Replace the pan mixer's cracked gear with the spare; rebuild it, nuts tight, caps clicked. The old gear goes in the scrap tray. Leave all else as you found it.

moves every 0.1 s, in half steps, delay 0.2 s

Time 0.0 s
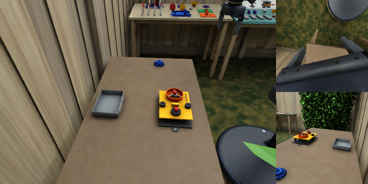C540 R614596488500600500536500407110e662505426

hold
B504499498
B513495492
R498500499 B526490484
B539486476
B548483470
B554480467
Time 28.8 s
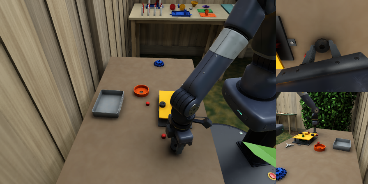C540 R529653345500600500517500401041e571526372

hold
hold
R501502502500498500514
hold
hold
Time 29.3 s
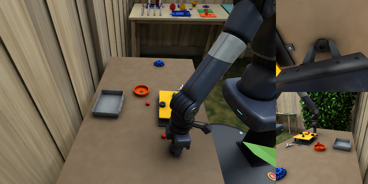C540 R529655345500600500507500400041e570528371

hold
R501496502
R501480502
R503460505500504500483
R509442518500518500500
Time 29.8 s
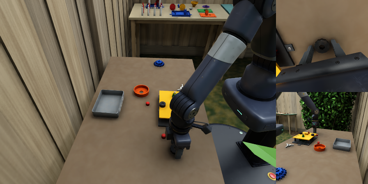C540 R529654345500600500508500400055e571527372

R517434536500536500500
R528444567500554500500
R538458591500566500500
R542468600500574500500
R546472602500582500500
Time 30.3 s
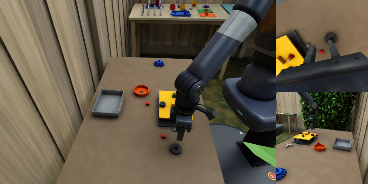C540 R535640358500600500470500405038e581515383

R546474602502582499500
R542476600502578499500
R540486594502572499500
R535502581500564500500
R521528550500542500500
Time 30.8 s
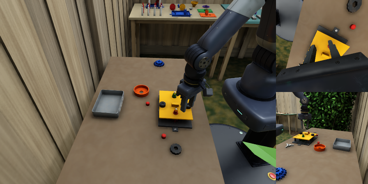C540 R545634382500600500417500444038e590507395

R509546522502524499500
R503546505502510499500
R501532502
R500516500
hold
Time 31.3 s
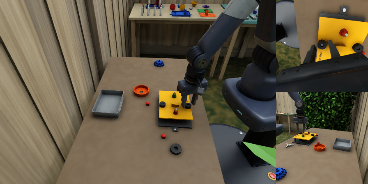C540 R549642391500600500405500470038e587508399

hold
hold
R501498502500500500462
hold
hold
hold
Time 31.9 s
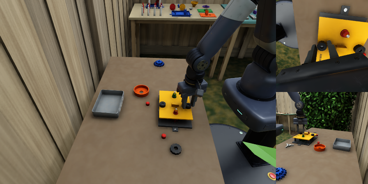C540 R549643391500600500405500470029e585509399

hold
hold
R500500500500478500500
R500500500500436500500
R500500500500404500500
R500500500500394500500
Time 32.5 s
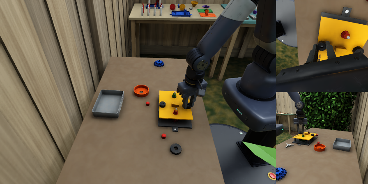C540 R549643391500600500413500450025e585509399

R502500499500394500500
R503500501500396500500
R503500501500396500500
R503500501500394500500
R503500501500394500500
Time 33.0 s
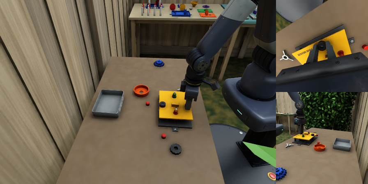C540 R549643391500600500484500401025e585509399

R503500501499394498500
R503500501499394498500
R503500501499394498500
R503498501499394498500
R501498502499394498500
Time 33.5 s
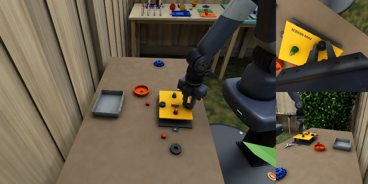C540 R549643391500600500573501432025e585509399

R501498502499396498500
R501498502499394498500
R501498502499394498500
R501498502500394500500
R501498502500394500500
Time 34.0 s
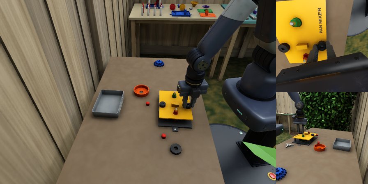C540 R549643391500600500594500533025e585509399

R501498502500396500500
R501498502500394500500
R501498502500394500500
R501498502500420500500
R501498502500462500500
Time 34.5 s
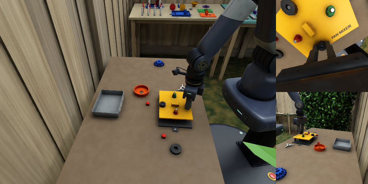C540 R549643391500600500533500594025e585509399

hold
hold
R500498500500500500510
R500498500500500500509
hold
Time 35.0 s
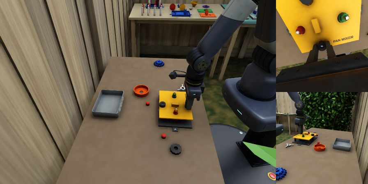C540 R549643391500600500507500600025e585509399

R501500502
R501500502500506500500
R501500502500544500500
R500500500500582500500
R500500500500600500500
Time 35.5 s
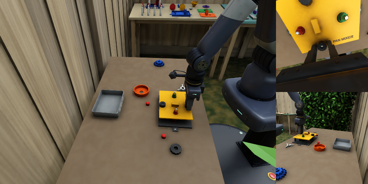C540 R549643391500600500521500598034e585509399

R503500501500606500500
R503498501500604500500
R500498500500604500500
R500500500500604500500
R501500502500604500500
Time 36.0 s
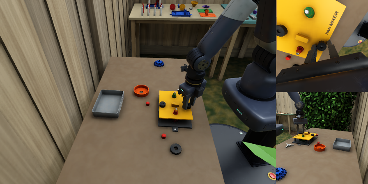C540 R549643391500600500588500548034e586509399

R501500502500606500500
R500498500500606500500
R500498500500604500500
R501500502500604500500
R501500502500606500500
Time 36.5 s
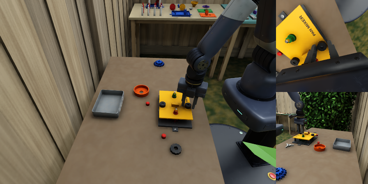C540 R549643391500600500588500453034e585509399

R501500502500606500500
R500498500500604500500
R500500500500604500500
R500500500500604500500
R501500502500606500500
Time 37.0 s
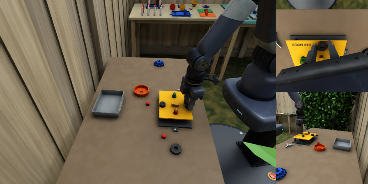C540 R549643391500600500511500401034e585509399

R501498502500606500500
R503498501500606500500
R500500500500604500500
R500500500500604500500
R501500502500604500500
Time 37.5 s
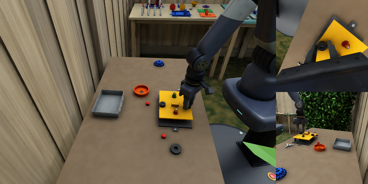C540 R549643391500600500423500436034e585509399

R503498501501606502500
R503498501501606502500
R500500500500604500500
R500500500500604500500
R500500500500600500500
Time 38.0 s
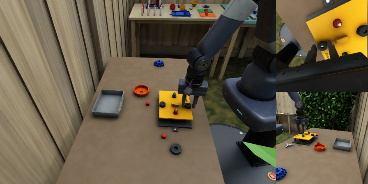C540 R549643391500600500407500537034e585509399

R501498502500564500500
hold
hold
hold
R500500500500500500466
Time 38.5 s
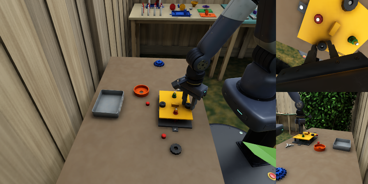C540 R549643391500600500435500576034e585509399

hold
hold
hold
R503500501500476500500
R503500501500434500500
R503500501500406500500
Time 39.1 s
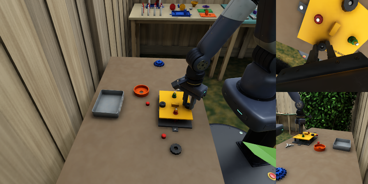C540 R549643391500600500435500576025e585509399

R503500501500396500500
R501500502500396500500
R501500502500396500500
R501500502499394498500
R501500502499394498500
